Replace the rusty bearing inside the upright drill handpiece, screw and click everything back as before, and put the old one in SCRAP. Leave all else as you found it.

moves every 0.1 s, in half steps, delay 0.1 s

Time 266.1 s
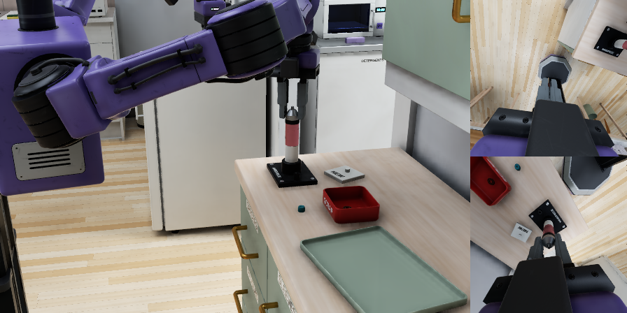C521 R527587523500600500404500527026e503534442 L486567570500600500529500404006e417509617

R500500500500508500500e501504502
R500500500500550500500e497490502
R500500500500598500500
R500500500500632500500
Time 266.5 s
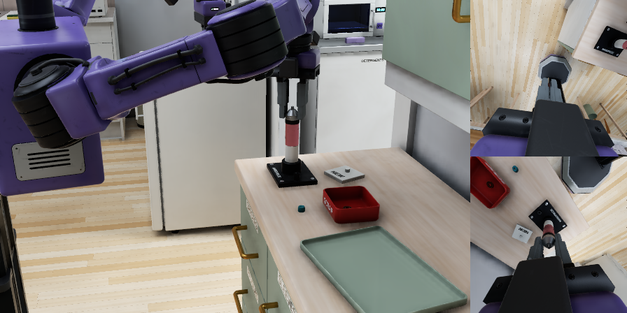C521 R527587523500600500409500541026e503534442 L486567570500600500529500404006e417509617

R500500500500644500500e479450508
R500500500500648500500
R500500500500648500500
R500500500500650500500e474450515
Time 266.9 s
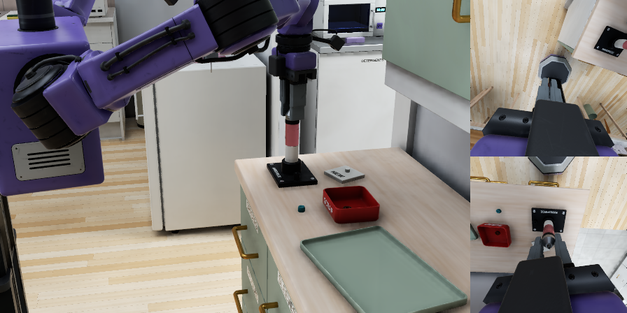C521 R527587523500600500471500596026e500526444 L485567570500600500529500404006e417509617

R500500500500650500500
R500500500500650500500
R500500500500648500500e466452525
R498500501500648500500
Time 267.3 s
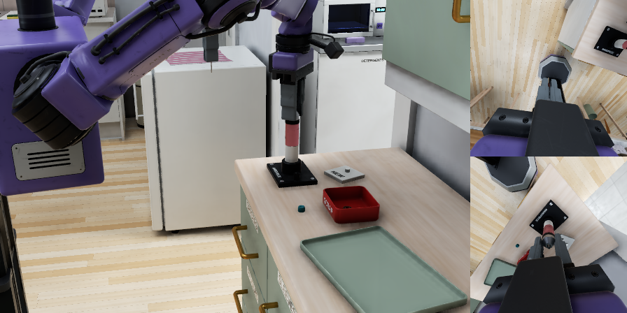C521 R527587523500600500556500583026e495517447 L486567570500600500529500404006e417509617

R498500501500648500500
R498500501500650500500e459454536
R498500501500650500500
R498500501498648501500
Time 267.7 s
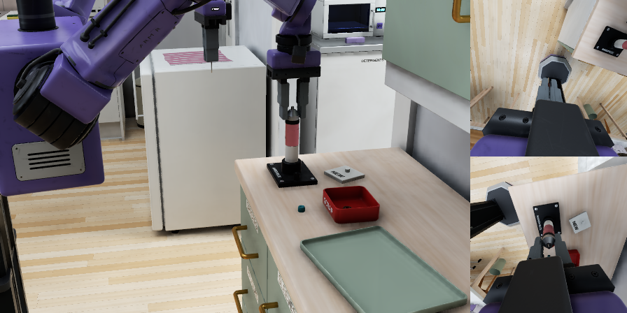C521 R527587523500600500600500508026e488509452 L486567569500600500529500404006e417509617

R498500501498648501500
R498500501498648501500e453470551
R498500501500650500500
R498500501499650498500
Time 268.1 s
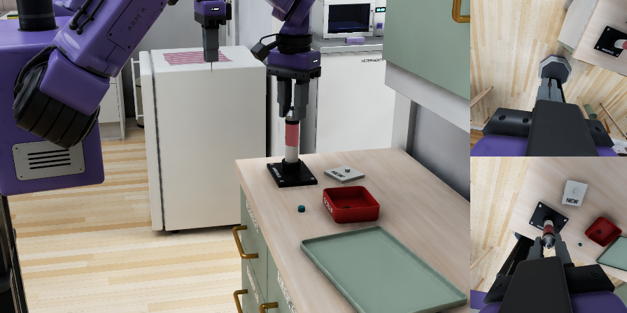C521 R527587523500600500569500427026e480502460 L486567570500600500529500404006e417509617

R500500500499644498500
R500500500500624500500
R500500500500596500500
R500500500500560500500
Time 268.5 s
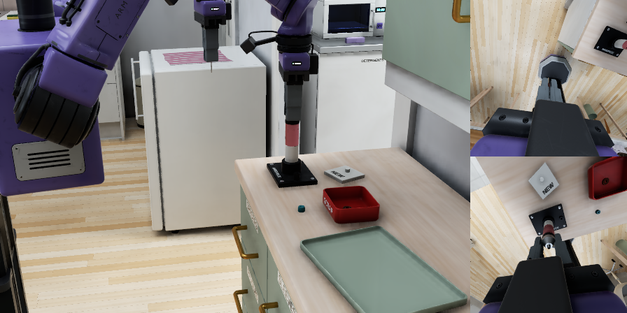C521 R527587523500600500495500400026e472499469 L485567570500600500529500404006e417509617

hold
hold
hold
hold
